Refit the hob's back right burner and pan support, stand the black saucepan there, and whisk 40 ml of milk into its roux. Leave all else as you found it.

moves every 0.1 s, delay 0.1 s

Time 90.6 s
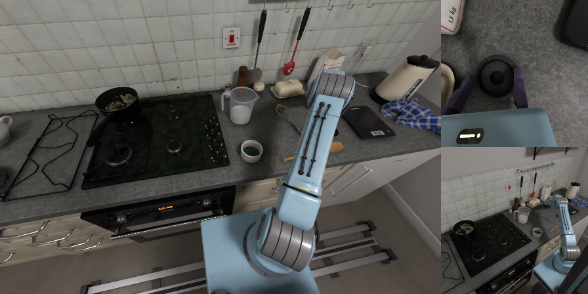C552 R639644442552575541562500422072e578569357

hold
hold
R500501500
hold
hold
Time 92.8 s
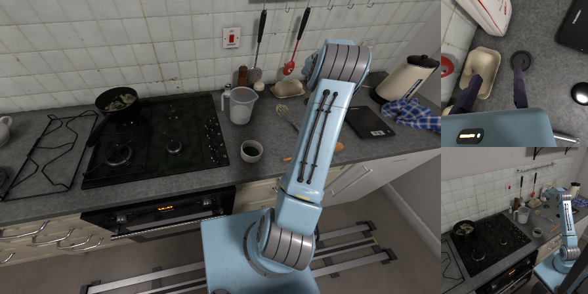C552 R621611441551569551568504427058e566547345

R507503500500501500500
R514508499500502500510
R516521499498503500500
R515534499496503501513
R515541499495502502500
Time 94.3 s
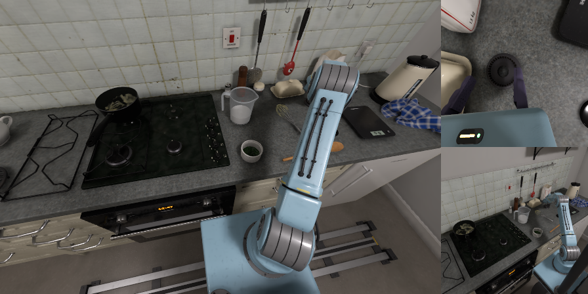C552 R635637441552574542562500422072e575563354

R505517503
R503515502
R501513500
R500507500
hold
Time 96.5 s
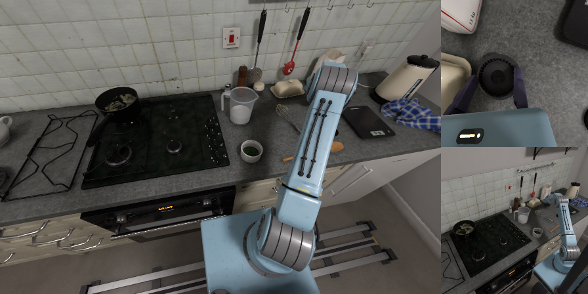C552 R632631442552572545564502423065e573560353

R470445499505497499500
R462448498505495499500
R454453498504494499500
R447464497502493500500
R442473497500492500500
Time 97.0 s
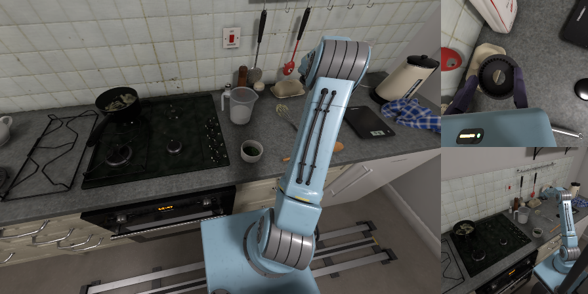C552 R610605441548568555571506430065e560541341

R439483496499491500500
R436490496499490501500
R434496496498489501500
R435499495498489501500
R433501496498489500500
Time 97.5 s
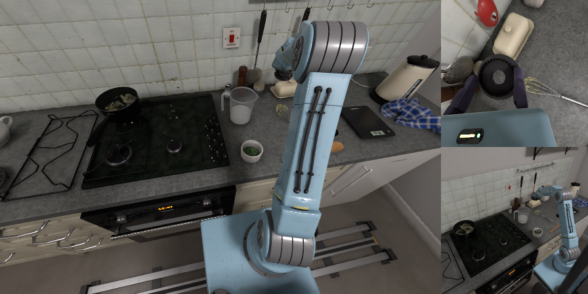C552 R575600438537569562583505445065e547532333

R433500496498489500500
R435500496498489500500
R434500495499488500500
R433500495500488500500
R434500495500489500500
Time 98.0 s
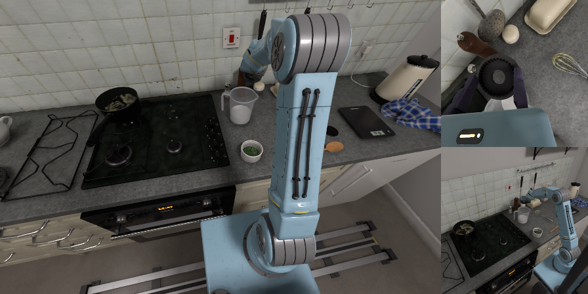C552 R539600436523571567593503464065e535530328

R434500495500488501500
R434500495501488501500e477501497
R434500496501488500500
R432500496501488500500
R433502495502489501500
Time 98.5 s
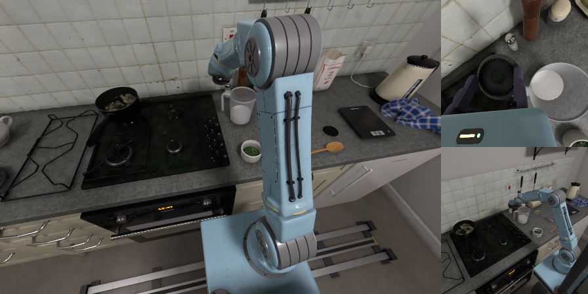C552 R503600433508570571599504485065e524530327

R434505495502489501500
R434510495501489500500
R437517495500490499500
R441527495499491499500
R446535495498491499500
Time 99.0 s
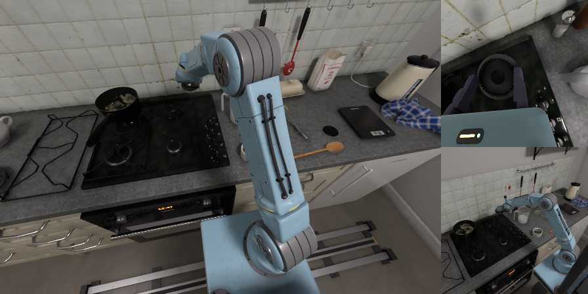C552 R469608430494569572600504504065e510537331

R453544495496492498500
R460547496496494498500
R472544499497496498500
R481538502498497499500
R490529504
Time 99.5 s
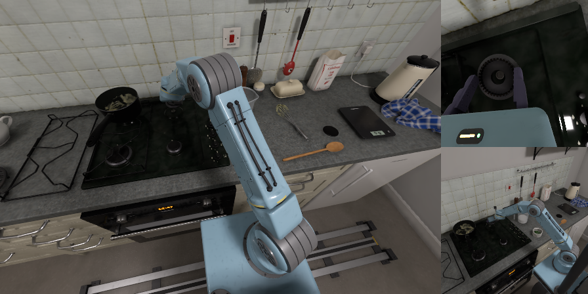C552 R450631429490574567599501514065e497551339

R496521505499499500500
R499511503
hold
R500499500
hold
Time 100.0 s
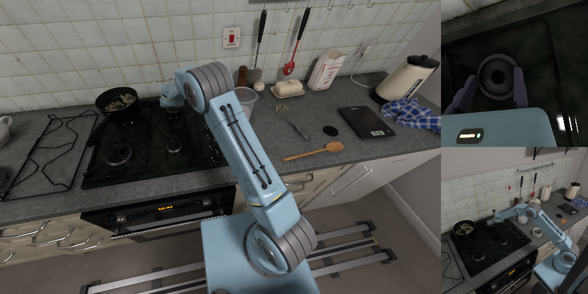C552 R448637430489575566599501515065e495555341

hold
hold
R498503498
R496506497
R496507497
R497507498
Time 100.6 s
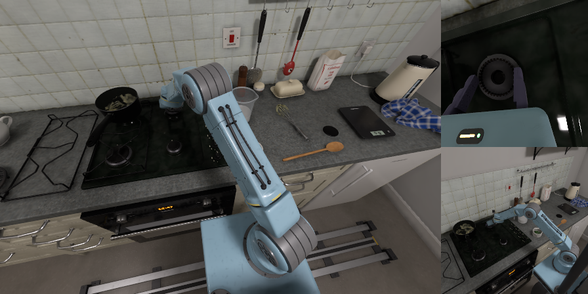C552 R447638430489575566599501515065e493556341

R498507499
R499506500500500500510
hold
R501501500
hold
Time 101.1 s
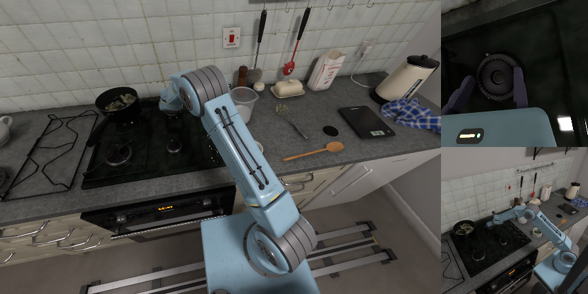C552 R447641429489575566599501515072e492557341

hold
R501500500
R502499500
hold
hold
hold
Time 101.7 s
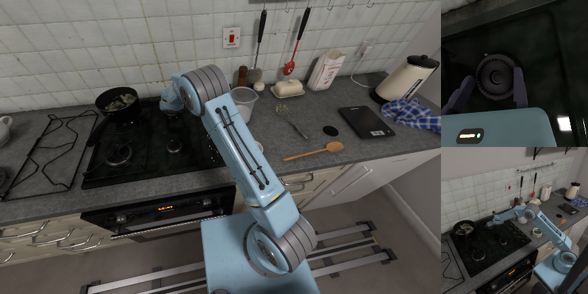C552 R447641429489575566599501515072e492557341

R501492497
R503484493
R511476490
R521472489499500500500
R535466489498500500500
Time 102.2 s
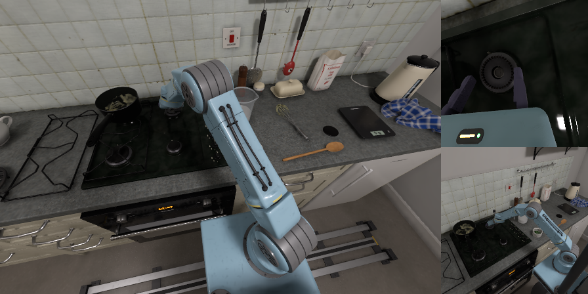C552 R451633426489575566599501515072e498549337

R546463489498500501500
R553463489
R554466488499501502500
R557469487499502502500
R559473487500503501500
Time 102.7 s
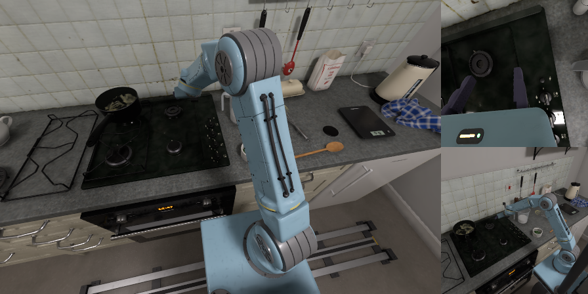C552 R477614420488576564599503514072e521531327

R560480487500504500500
R563484486500505500500
R565489486500507500500
R564494486500507500500
R565498485500508500500
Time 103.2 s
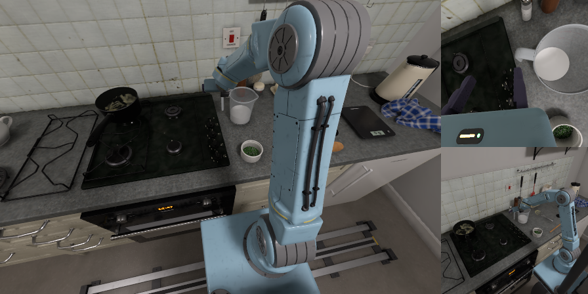C552 R510605412494575566600504505072e537522313

R567499485500509499500
R565499486501509498500
R566500486501510498500
R565500486501510499500
R566500486502511499500
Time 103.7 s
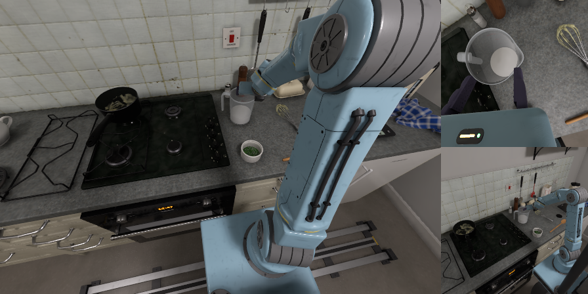C552 R546604405506574567599502489072e546518304

R565500485502511498500
R565501485501511498500
R566504485501511498500
R565508486501511498500
R563513486500510498500
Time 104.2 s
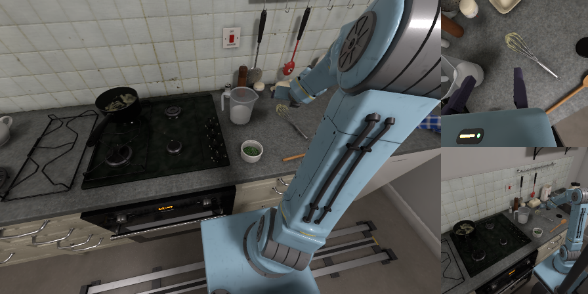C552 R582606397522572566595500469072e551519303

R563518486499510499500
R561523485498509500500
R558528486497508501500e534513517
R555533486497507502500
R553537487497506503500
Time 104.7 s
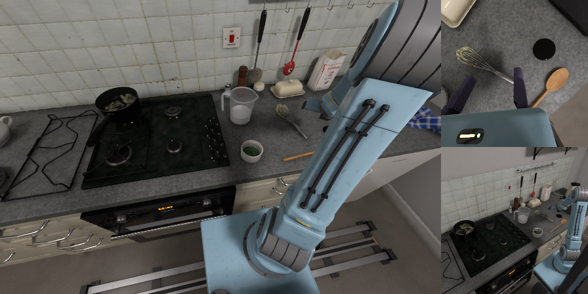C552 R614618389532574559588498453072e567525312

R546536489497504502500
R539531490498504502500
R528524492498503502500
R519517494
R509507498
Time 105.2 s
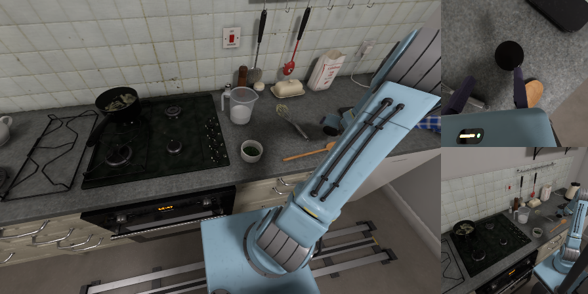C552 R635635384533578553585500447072e583534318

R502502500
R500500500
hold
R501501500
R503506503
R506513506
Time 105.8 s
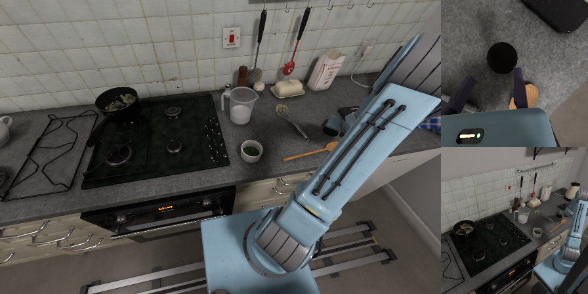C552 R637636384533578553585500447072e584535320

R509519508
R509521509
R508516509
R506509508
R506503507
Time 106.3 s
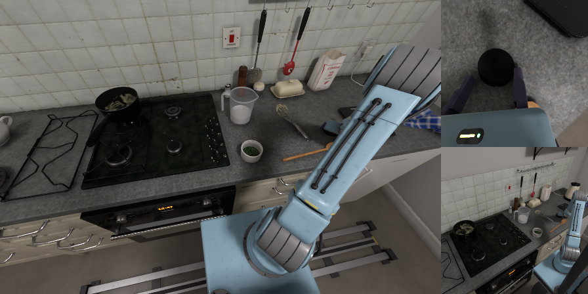C552 R641645388533578553585500447072e587542328

R505502507
R503501505
hold
R500500500500501500500
R500500499500501500491
